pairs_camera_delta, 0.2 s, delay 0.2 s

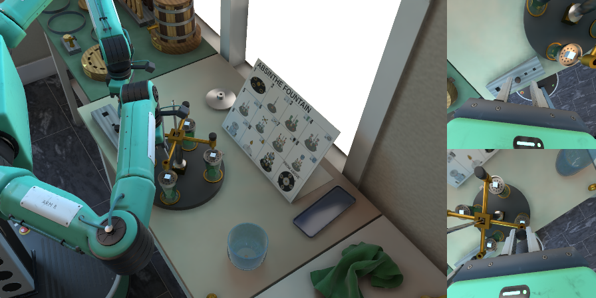R -161 6 1229, 18 62 76, 14 75 -64, 22. L -306 -143 1437, -1 65 76, -11 75 -65, 40. Base. Camera 1174, 1 -65 -76

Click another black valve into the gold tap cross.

R: position x=+0 y=+0 z=+0 rotation rx=+0.0 ry=+0.1 rz=+0.0 grip=-11 | L: position x=-49 y=+37 z=+57 rotation rx=+0.0 ry=-1.9 rz=-1.6 | base forward=+0 left=+0 turn_left=+0.0
